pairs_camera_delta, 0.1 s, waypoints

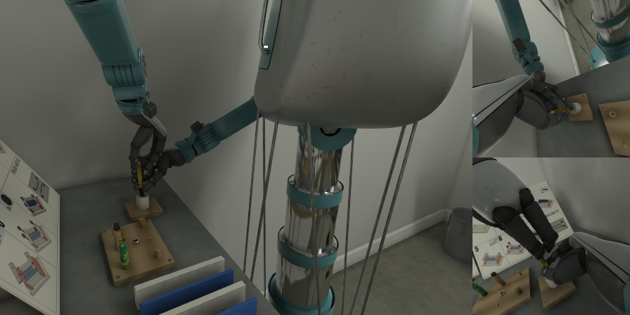R -219 68 678, -14 72 -68, -99 -8 12, 0, tips 17 36 124, 19 57 125, 7 45 62. L -214 15 654, -36 91 21, -42 4 -91, 17, tips 15 -31 124, 24 -63 125, 7 -63 126. Base. Camera 1157, 3 -94 -33

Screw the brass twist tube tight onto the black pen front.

R: position x=+0 y=+0 z=+0 rotation rx=-0.1 ry=-0.2 rz=-0.5 thumb thumb_x=+3 thumb_y=+19 thumb_z=-8 index index_x=+1 index_y=-17 index_z=-7 middle middle_x=+0 middle_y=+0 middle_z=+0 | L: position x=+0 y=+0 z=+0 rotation rx=+0.8 ry=-28.2 rz=-10.2 grip=+1 thumb thumb_x=+0 thumb_y=+1 thumb_z=+1 index index_x=+1 index_y=-1 index_z=+0 middle middle_x=+0 middle_y=+0 middle_z=+0 | base forward=+0 left=+0 turn_left=+0.0
